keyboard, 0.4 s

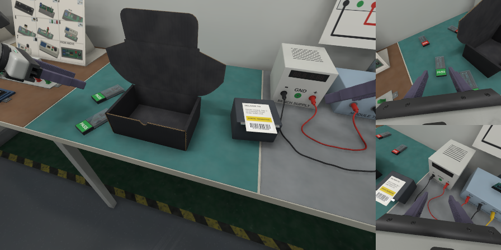R 398 275 370, -13 77 62, 98 2 19, 68. L -364 310 510, 49 69 54, 73 2 -68, 68. Base. Head 6 46. Camera 411, 0 71 70, 100 0 0

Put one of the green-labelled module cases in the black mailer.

R> d19 f21 w4 k1 e3 l1 L> d17 f16 w12 k4 e1 j2
